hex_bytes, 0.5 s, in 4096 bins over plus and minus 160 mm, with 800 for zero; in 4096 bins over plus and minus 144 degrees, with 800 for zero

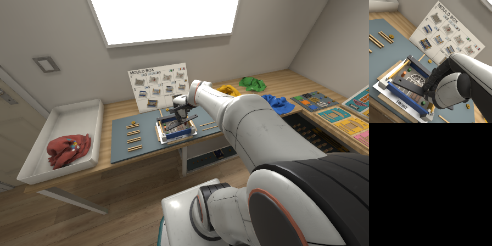R -18 525 512, 0 100 2, -44 -2 90, 0, tips 21 56 176, 34 73 177, 9 80 178, -14 60 79, -31 59 72. Base. Camera 669, 0 73 68, 100 0 0

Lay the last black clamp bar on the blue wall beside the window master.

9857258CC7FF801885FFF800800800800800800800800800800800800800800800800800800
